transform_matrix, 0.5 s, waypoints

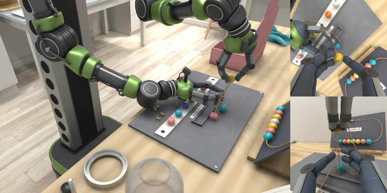R 634 48 66, 94 34 0, 34 -94 0, 12, tips 0 -16 145, 12 14 147, -12 14 147. L 661 58 139, 0 0 -100, 82 58 0, 17, tips 0 18 145, 12 -16 146, -12 -15 146. Base. Camera 824 -615 523, -49 65 -59, 80 60 0
right matrix: 0.003 0.343 0.939 0.634 0.001 -0.939 0.343 0.048 1.000 0.000 -0.003 0.066; gripper: 0.012; thumb: 0.000 -0.016 0.145; index: 0.012 0.014 0.147; middle: -0.012 0.014 0.147
left matrix: -0.576 0.817 0.002 0.661 0.817 0.576 0.003 0.058 0.001 0.004 -1.000 0.139; gripper: 0.017; thumb: 0.000 0.018 0.145; index: 0.012 -0.016 0.146; middle: -0.012 -0.015 0.146
base: 0.000 0.000 0.000

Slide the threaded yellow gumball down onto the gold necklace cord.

right matrix: 0.003 0.343 0.939 0.610 0.001 -0.939 0.343 0.039 1.000 0.000 -0.003 0.082; gripper: 0.014; index: 0.012 0.015 0.147; middle: -0.012 0.015 0.147
left matrix: -0.576 0.817 0.000 0.640 0.817 0.576 0.004 0.050 0.003 0.002 -1.000 0.166; gripper: 0.002; thumb: 0.000 0.014 0.144; index: 0.012 -0.013 0.145; middle: -0.012 -0.011 0.145
